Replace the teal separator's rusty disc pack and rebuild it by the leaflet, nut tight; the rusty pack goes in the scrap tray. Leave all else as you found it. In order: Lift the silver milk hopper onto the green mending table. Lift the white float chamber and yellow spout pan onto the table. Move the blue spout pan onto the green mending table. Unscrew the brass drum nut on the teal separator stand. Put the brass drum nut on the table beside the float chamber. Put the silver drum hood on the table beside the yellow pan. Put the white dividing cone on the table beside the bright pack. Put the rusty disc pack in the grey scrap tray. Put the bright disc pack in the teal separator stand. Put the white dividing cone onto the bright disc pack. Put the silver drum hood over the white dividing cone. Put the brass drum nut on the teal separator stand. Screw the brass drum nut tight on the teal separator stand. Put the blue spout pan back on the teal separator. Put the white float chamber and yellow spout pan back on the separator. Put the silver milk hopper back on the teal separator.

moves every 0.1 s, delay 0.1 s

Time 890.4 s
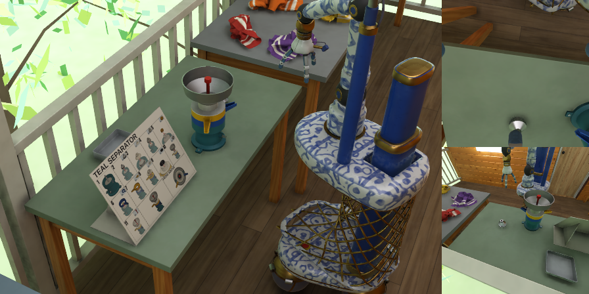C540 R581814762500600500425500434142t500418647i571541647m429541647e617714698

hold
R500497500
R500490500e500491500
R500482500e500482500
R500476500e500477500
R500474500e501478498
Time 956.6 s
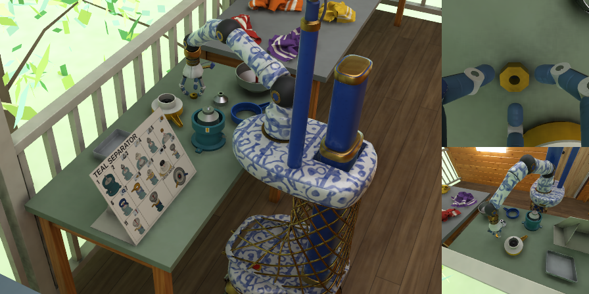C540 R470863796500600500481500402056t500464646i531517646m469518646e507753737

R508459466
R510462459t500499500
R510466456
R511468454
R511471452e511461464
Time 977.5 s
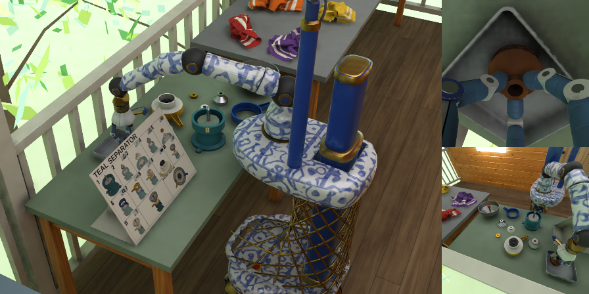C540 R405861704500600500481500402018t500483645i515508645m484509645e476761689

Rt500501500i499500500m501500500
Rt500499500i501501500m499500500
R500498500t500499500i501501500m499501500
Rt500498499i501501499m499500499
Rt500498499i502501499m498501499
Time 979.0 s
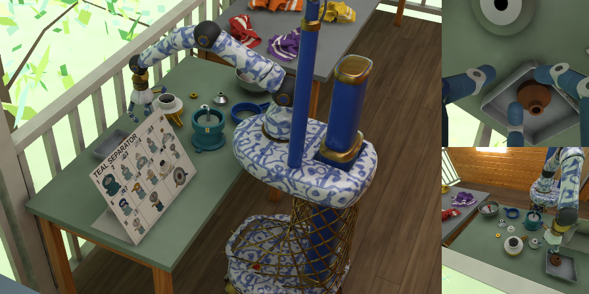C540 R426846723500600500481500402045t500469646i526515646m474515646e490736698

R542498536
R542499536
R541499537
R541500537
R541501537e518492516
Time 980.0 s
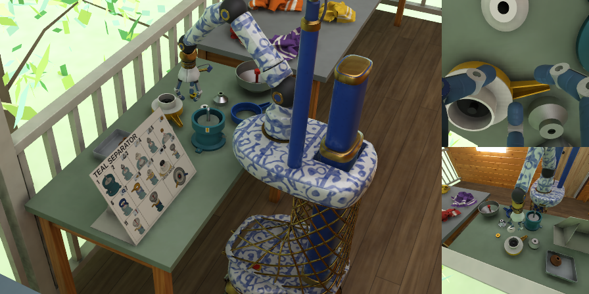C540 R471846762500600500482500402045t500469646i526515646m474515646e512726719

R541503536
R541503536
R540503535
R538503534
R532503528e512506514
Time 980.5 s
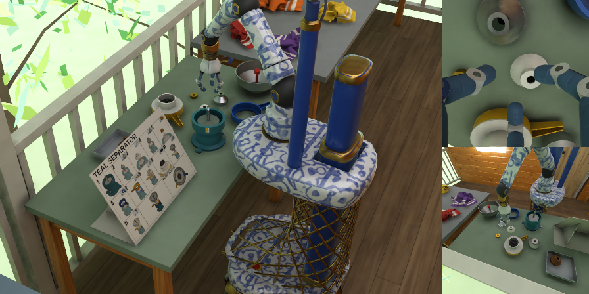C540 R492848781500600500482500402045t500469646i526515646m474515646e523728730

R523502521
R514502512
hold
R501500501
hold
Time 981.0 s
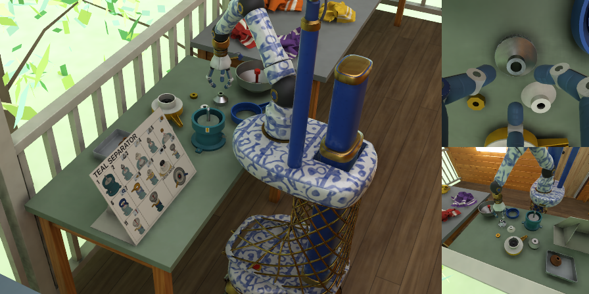C540 R499849787500600500482500402045t500469646i526515646m474515646e526729733

hold
R500509500
R500520500
R500524500
R501522500
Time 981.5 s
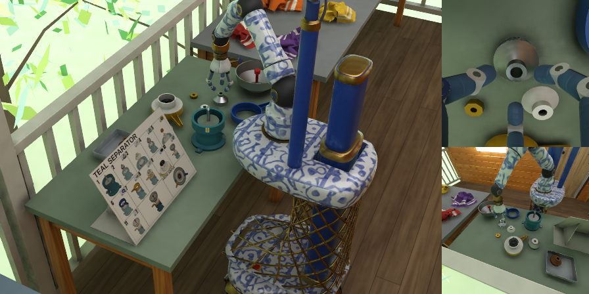C540 R499855787500600500481500402045t500469646i526515646m474515646e524733735

R501518499
R500513500
R500507500
hold
hold
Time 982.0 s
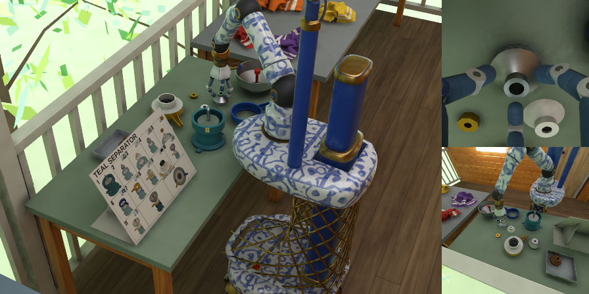C540 R499861787500600500481500402045t500469646i526515646m474515646e523737738

hold
Rt500502500i498499500m502499500
Rt500508500i494496500m507496500
Rt500511500i490495500m510494500
Rt500512500i490495500m510494500
Rt500508500i493496500
Rt500506498i493496497m507496497
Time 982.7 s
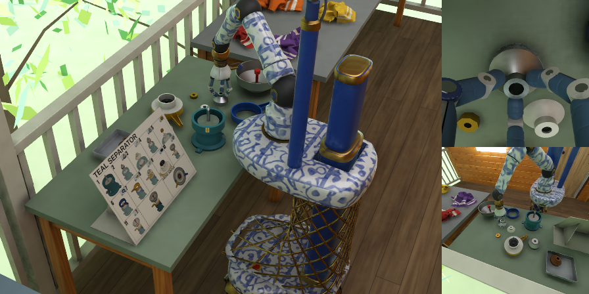C540 R499861787500600500481500402022t500482647i517510647m483510647e523737738

Rt500511493i484490490m516491490
Rt500519489i474485482m526485482
R500498500t500520488i474485481m526485481
R500488499i475487483
R499476497
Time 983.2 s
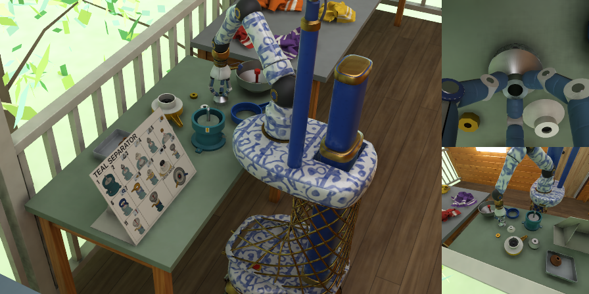C540 R499860787500600501481500402018t500483645i515508645m484508646e524736737

R498464490
R497456481
R495454470499501500500
R494457464
R493462459
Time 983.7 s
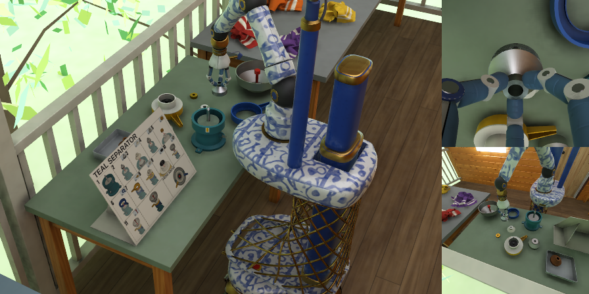C540 R497838775500600501481501402018t500484645i515508645m484508646e528719723

R492465456
R491468453
R491470452
R491473451t500518490i475489484
R491475450
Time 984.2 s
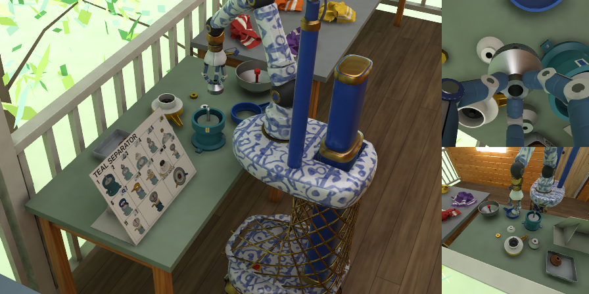C540 R493822751500600501481501402018t500484645i515508645m484508646e534706702

R491478449
R490481448
R491486449
R492493453
R494502466
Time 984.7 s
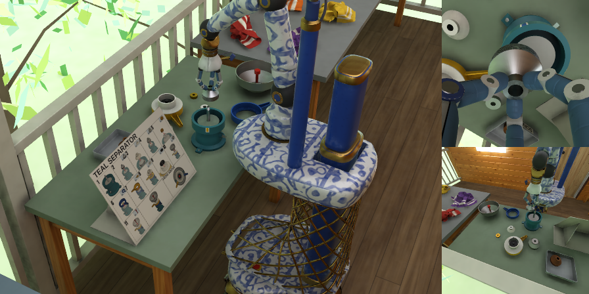C540 R488813724500600501481501402018t500484645i515508645m484508646e541700687

R496508481
R498506492
R499502497m527486481
hold
hold
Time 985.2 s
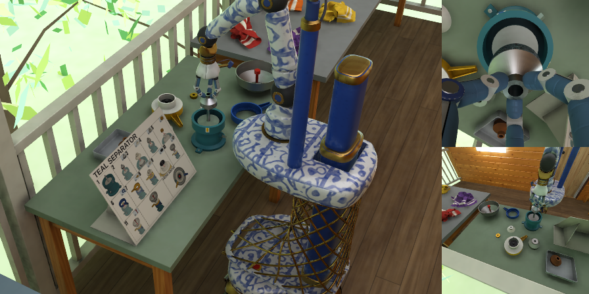C540 R487816719500600500481501402018t500484645i515509645m484508646e540700686

R500506501
R500513500
R500517500
R500517500
R500517500
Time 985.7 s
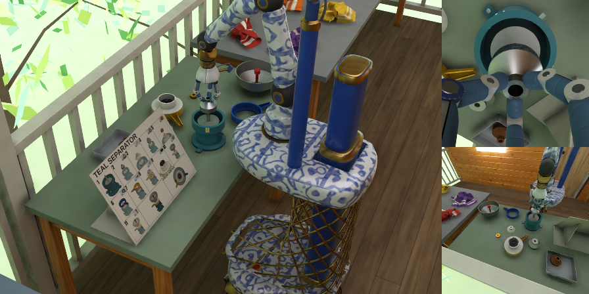C540 R486823719500600500481500402018t500484645i515508645m484508646e536702689

R500517500
R500517500
R500516500
R500515500
R501514500
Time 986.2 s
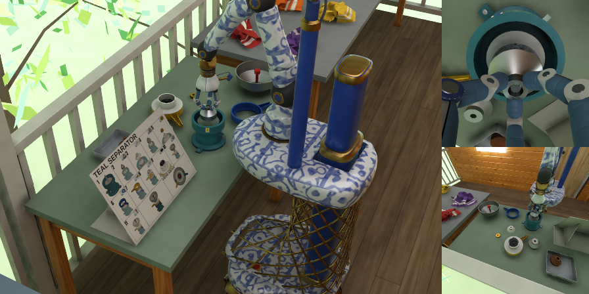C540 R486832719500600500481500402018t500484645i515509645m484508646e530704694

R501512501e490505502
R500509501e492504501
R500504500
hold
hold
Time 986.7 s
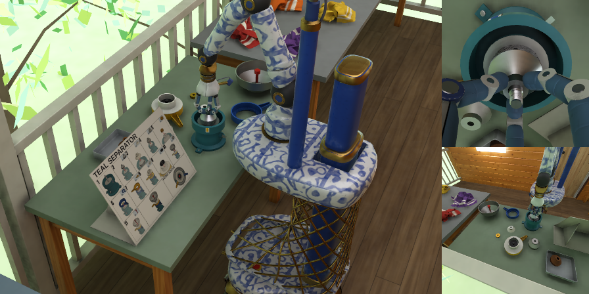C540 R487836719500600500481500402019t500483645i515509645m484509646e527706695

hold
Rt500509496i487494494m515493492
Rt500501500i499500500m501500500
Rt500499500i501500500m499500500
R500500500t500498500i501501500m499500500
Rt500498499i501501499m499501499
R500497500t500498500i502501500m499501500
R500488500t500490500i509505500m492505500
R500477500t500485501i513507501m488508500
R500472501t500487501i511507501m489507500
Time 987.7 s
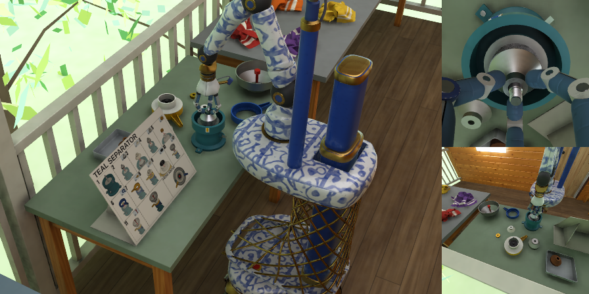C540 R486832719500600500481500402033t500476645i521512645m478512646e531704693

R499473506t500492501i507504501m493504501
R498483519m497502501
R496496532
R495509544
R495518549
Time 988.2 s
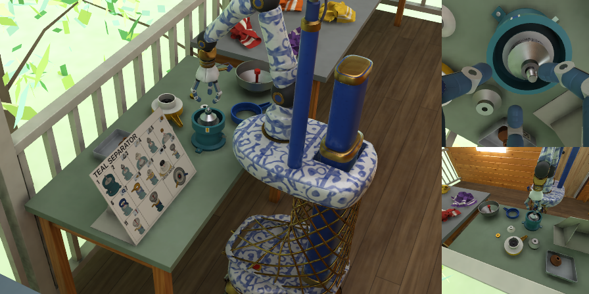C540 R485824729500600500481500402054t500465646i530517646m469518647e532705696

R495523550
R496527549
R496530548
R496533545
R496535541
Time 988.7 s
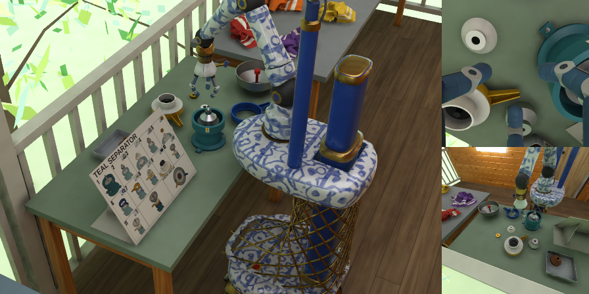C540 R483838755500600499481499402054t500465646i530517646m469518647e522718716

R496536535
R497530523
R498523512
R499512504
R500504501501500500500
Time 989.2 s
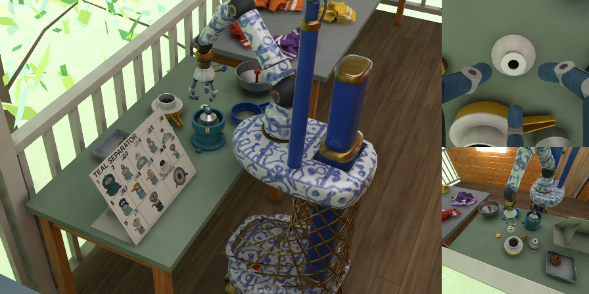C540 R482853768500600499481499402054t500465646i530517646m469518647e517729727

hold
hold
R499510499
R498520499
R498524500
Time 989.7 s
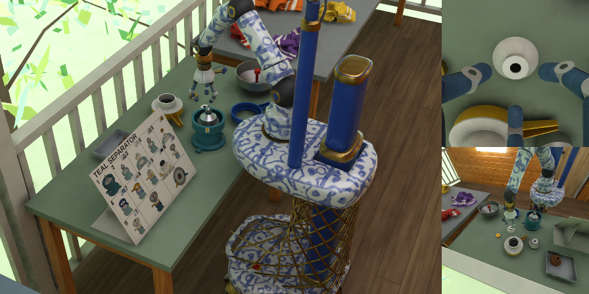C540 R482857768500600500481500402054t500465646i530517646m469518647e515732728

R500523500
R501519500
R500513500
R500506500
hold
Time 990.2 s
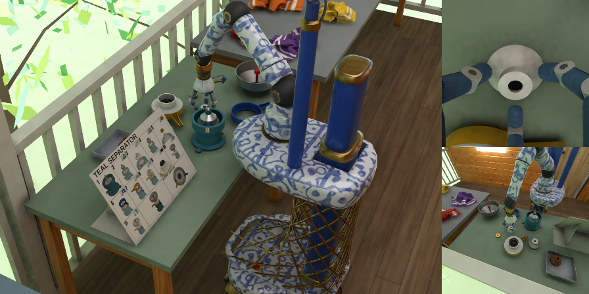C540 R481866768500600500481500402054t500465646i530517646m469518647e513737731

hold
R500500500
Rt500502500i498499500m503498500
Rt500508500i493496500m508496500
Rt500511500i490494500m511494500
Rt500511500i490494500m511494500
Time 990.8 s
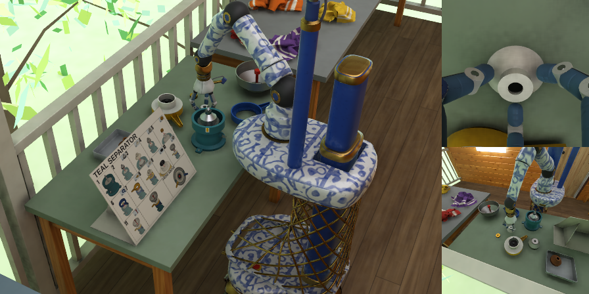C540 R481867768500600500481500402041t500471646i525514647m475514647e513737731

Rt500508500i493496500
Rt500504499i494497498m506496498
Rt500509496i488493494m513492493
Rt500515493i480489489m520488488
R500498500t500515493
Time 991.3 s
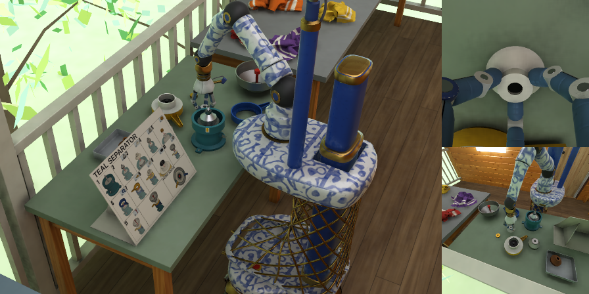C540 R481867768500600500481500402029t500477646i520511646m481511646e513737731

R500489500
R500478499m518490490
R501464494i482489490e507475483
R501455489
R502452482
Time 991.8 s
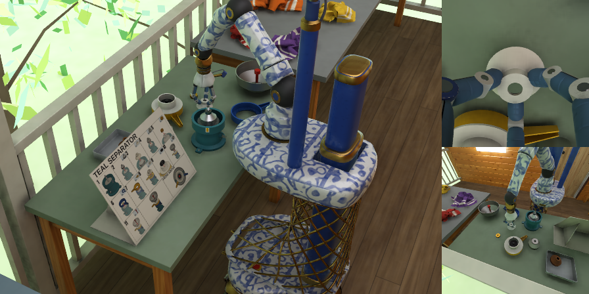C540 R482853765500600500481500402029t500477646i520511646m481511646e516727724

R503453475
R504456469
R504459464
R504463460
R504467457499500500500m517488490
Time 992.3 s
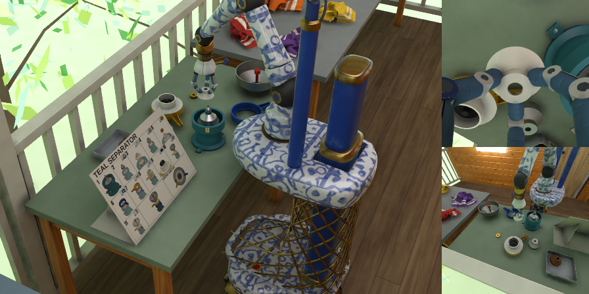C540 R484830749500600501481501402029t500477646i520511646m481512646e526710707

R505471453
R506476451
R506484452
R504492456
R503505468
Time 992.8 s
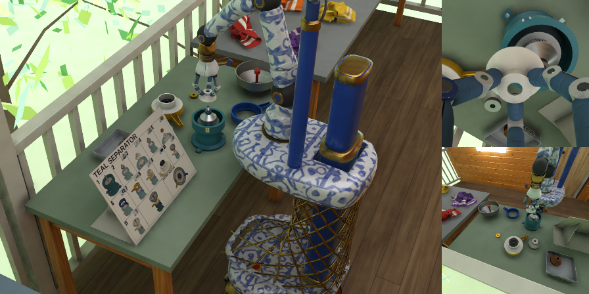C540 R486819724500600501481501402029t500477646i520511646m481511646e537702690

R502515481
R501521491
R500519497
R500511500
hold
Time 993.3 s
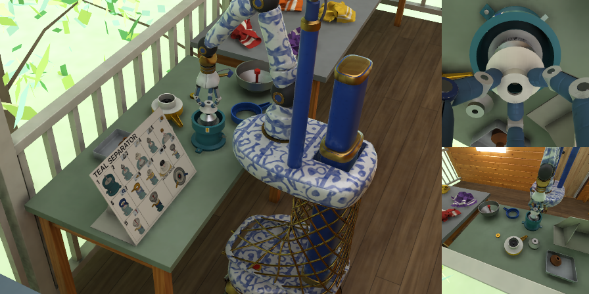C540 R486827719500600500481500402029t500477646i520511646m481511646e534703691

R501500500
hold
R500501500
R499504500
R499508499t500515493i482490490m516489491
R499510499
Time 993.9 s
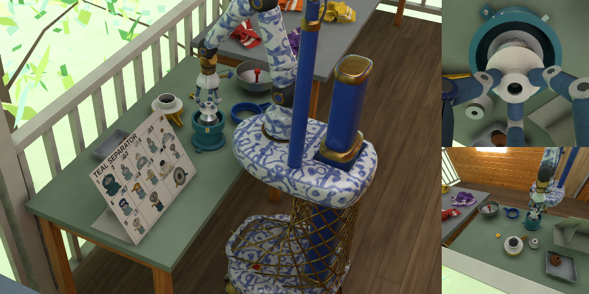C540 R486828719500600500481500402029t500477646i520511646m481511646e532703692

R500510500
R500510500
R500510500
R500509500
R500507501
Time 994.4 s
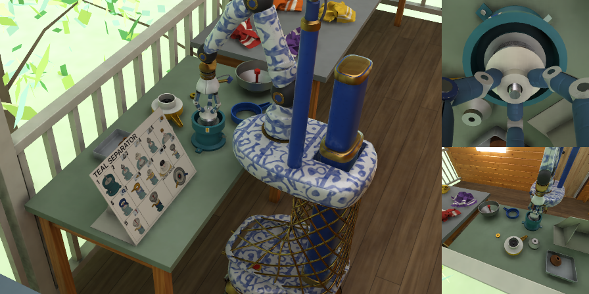C540 R486834719500600500481500402029t500477646i519511646m481511646e528705695

R500504500
hold
hold
Rt500511495i488491494m514491493
R499500500t500504498i496497498m505497498
Rt500499500i500501500m499500500
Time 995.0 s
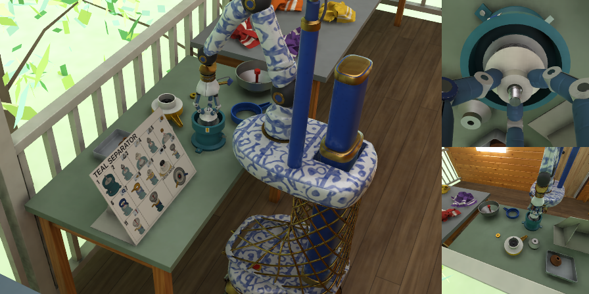C540 R486835719500600500481500402029t500477646i519511645m480511646e528706695

Rt500499500i501501500m499501500
R500500500t500498500i501501500m498501500
R500497500t500498500i502501500m498501500
R500489500t500494500i505503500m494503500
R500479500t500489500i510506500m490506500
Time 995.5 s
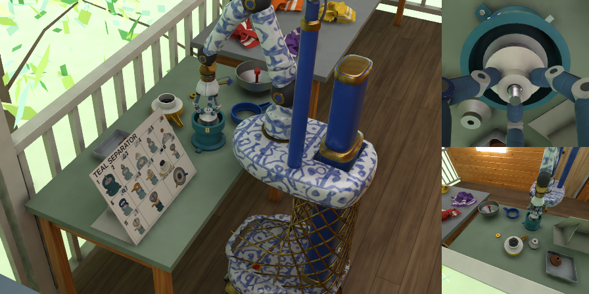C540 R486834719500600500481500402035t500474646i522513646m477512646e529705694

R499471500t500488501i512506501m489507500
R495469501
R484478503
R472491506t500498500
R462506509i501501500
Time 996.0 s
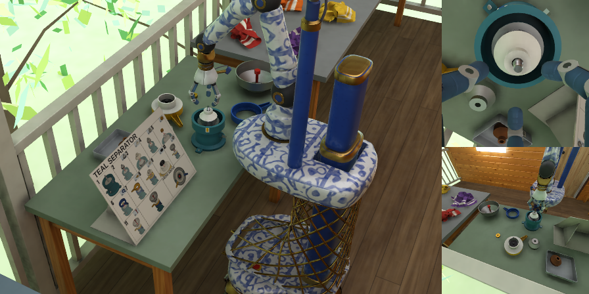C540 R482822720500600500481500402062t500461647i534519647m466520646e533703691

R456517510
R454524511
R454528511
R456530510e459530513
R457530509501500501500
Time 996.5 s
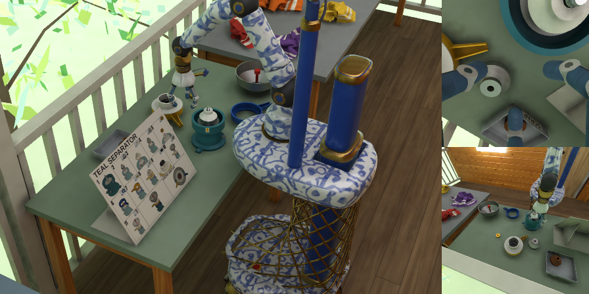C540 R458832725501600499481499402063t500460647i534520647m466520646e511716701

R459530509
R464528509
R473522507
R481515504
R491508502
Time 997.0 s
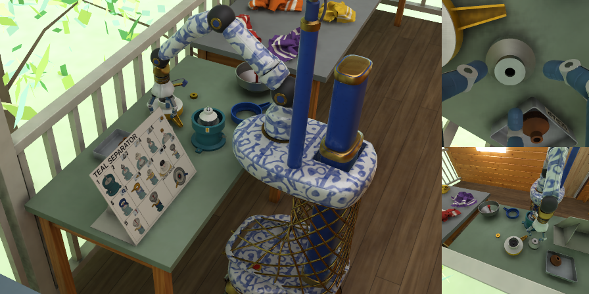C540 R440846729501600500481500402063t500460647i534520647m466520646e497731706

R497503501
hold
hold
R500510500500499500500
R500520500
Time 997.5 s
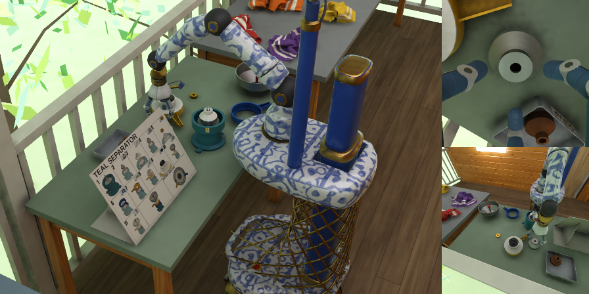C540 R439849730500600500481500402063t500460647i534520647m466520646e496733706

R499523500
R500521500
R501517500
R500513500
R500507500
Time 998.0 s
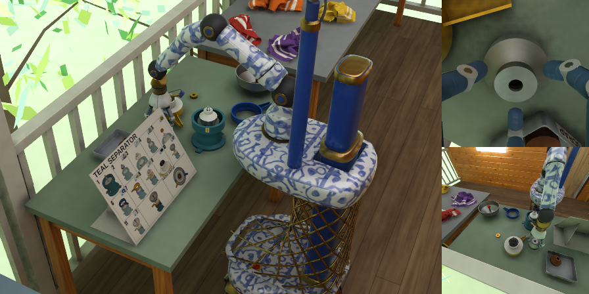C540 R439859730500600500481500402063t500460647i534520647m466520646e492739708

hold
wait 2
Rt500503500i497498500m502499500
Rt500508500i493496500m507496500
Rt500512500i489494500m510494500
Rt500512500i489494500m510494500
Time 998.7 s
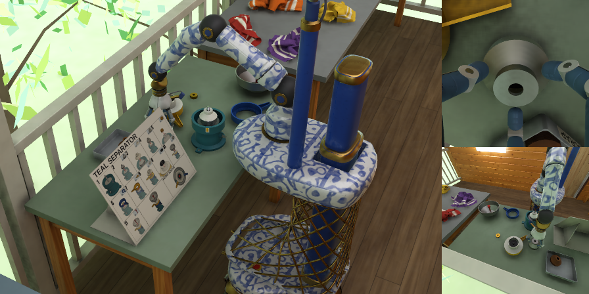C540 R439860730500600500481500402054t500465647i530518647m469518647e492739708

Rt500505500i496498500m504498500
Rt500506498i492495497m508495497
Rt500515493i480488489m520489490
Rt500524488i470482481m530483482
R500498500t500524488i469482481m530483482
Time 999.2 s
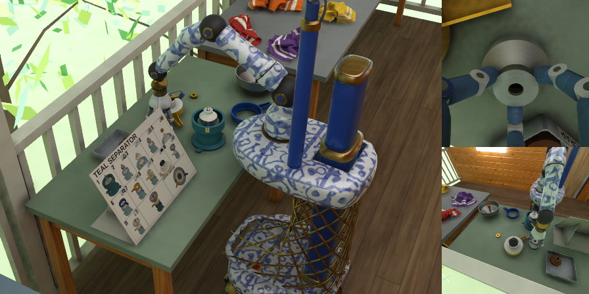C540 R439860730500600500481500402039t500473646i524514646m475514646e492739708

R500489500t500523489i470483482
R502478499m529484483
R507465498
R512456497
R520453496
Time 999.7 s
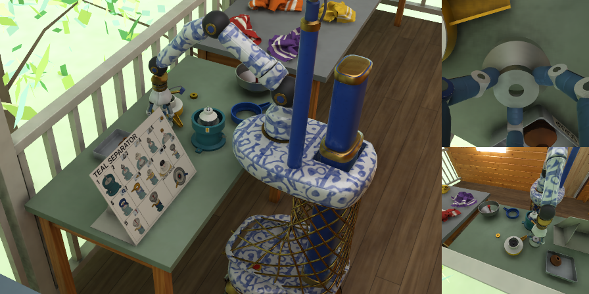C540 R440849729500600500481500402038t500474646i524514646m476513645e499729706

R526455494
R531457493
R534459493
R538461492
R540464491499501499500
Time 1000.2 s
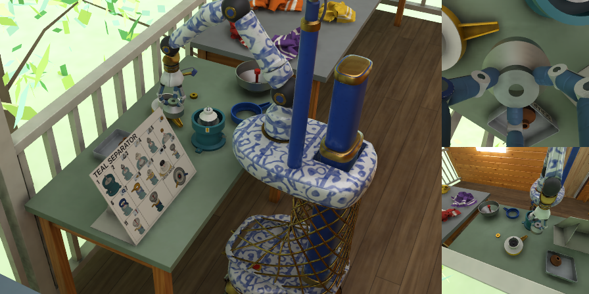C540 R455826726500600501482501402038t500474646i524514646m476513645e518711698

R542468491m530485483
R543471491
R544478490
R544486490499500500500
R535500493
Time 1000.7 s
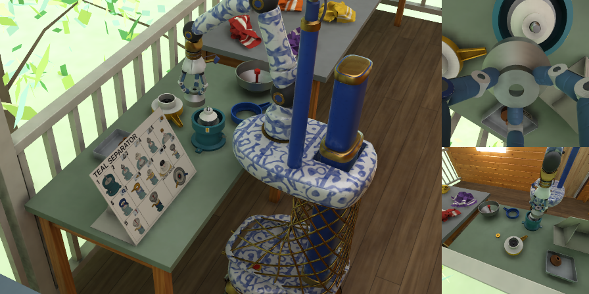C540 R478811721500600500481500402038t500474646i524514646m476514645e539701687

R524514496
R511525498
R504529500500500499500
R500526501
R500521500
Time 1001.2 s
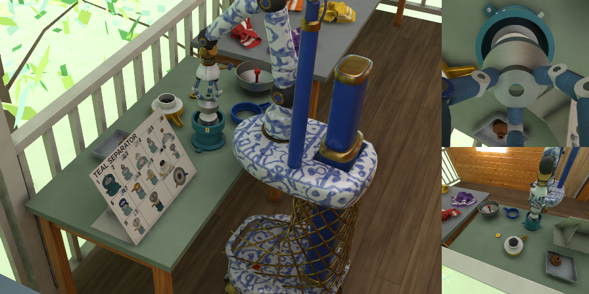C540 R487821719500600500481500402038t500474646i524514646m476514645e537702689

R500511500
R500503500
hold
hold
R500504500
